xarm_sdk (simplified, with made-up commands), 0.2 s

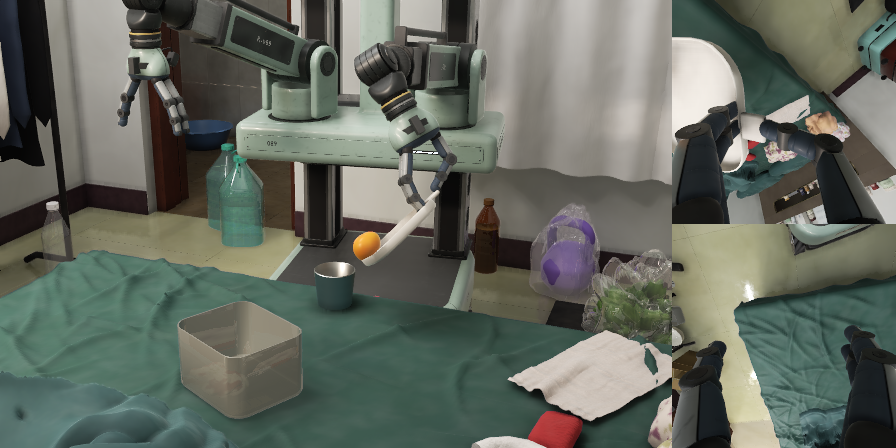R 454 -352 288, 0 0 -100, 26 97 0, 126, tips 0 -75 146, 12 74 147, -12 74 147. L 538 239 222, 16 55 -82, -53 75 40, 22, tips 0 -15 130, 12 -54 150, -12 -55 149. Camera 1955 406 647, -92 -23 -33, -25 97 0
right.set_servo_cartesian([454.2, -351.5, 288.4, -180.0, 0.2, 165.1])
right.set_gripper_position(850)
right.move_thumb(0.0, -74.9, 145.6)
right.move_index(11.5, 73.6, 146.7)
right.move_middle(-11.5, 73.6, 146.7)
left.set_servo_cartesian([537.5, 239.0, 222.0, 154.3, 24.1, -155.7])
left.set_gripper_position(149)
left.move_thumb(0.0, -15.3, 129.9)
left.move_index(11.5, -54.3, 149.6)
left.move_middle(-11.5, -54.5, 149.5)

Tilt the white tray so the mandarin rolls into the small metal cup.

right.set_servo_cartesian([454.3, -351.8, 288.2, -180.0, 0.2, 165.1])
left.set_servo_cartesian([533.9, 225.6, 224.8, 150.4, 26.5, -156.9])
left.set_gripper_position(63)
left.move_thumb(0.0, -25.7, 119.6)
left.move_index(11.5, -32.3, 149.4)
left.move_middle(-11.5, -32.4, 149.4)
